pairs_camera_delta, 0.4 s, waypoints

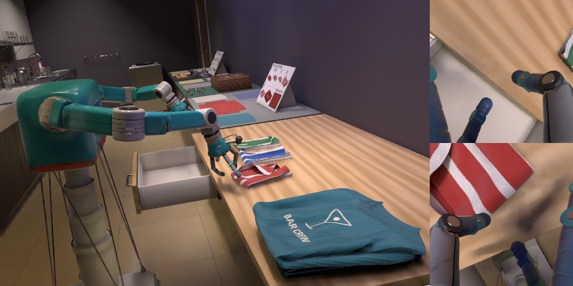R 49 95 1393, 40 83 39, -84 50 -22, 37, tips 0 -25 123, 93 0 112, 0 25 123, -94 0 110. L -122 -101 1951, 61 73 31, 77 -64 -3, 36, tips 0 25 123, 96 0 109, 0 -24 123, -95 0 110. Base. Camera 1357, -11 -95 -29

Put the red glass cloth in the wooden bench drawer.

R: position x=+30 y=+9 z=+13 rotation rx=-0.1 ry=-1.0 rz=-0.1 grip=-1 index index_x=+4 index_y=+0 index_z=-4 middle middle_x=+0 middle_y=+0 middle_z=+0 ring ring_x=-2 ring_y=+0 ring_z=-2 | L: position x=+0 y=+0 z=+0 grip=-1 index index_x=+0 index_y=+0 index_z=+0 middle middle_x=+0 middle_y=+0 middle_z=+0 ring ring_x=-2 ring_y=+0 ring_z=-2
